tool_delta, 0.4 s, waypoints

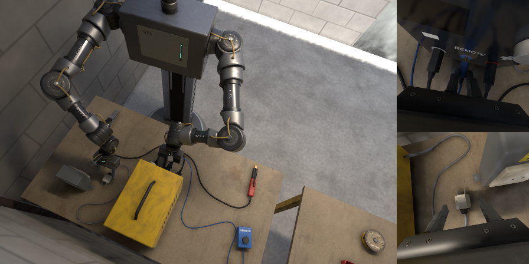R -345 1184 322, -17 87 -46, -94 0 34, 71. L -54 1170 354, -19 85 -50, -93 0 36, 18. Base. Camera 1238, 8 90 43, 100 -9 0

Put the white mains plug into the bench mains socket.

R493499523498500503500 L516501510500500500482 B500500500
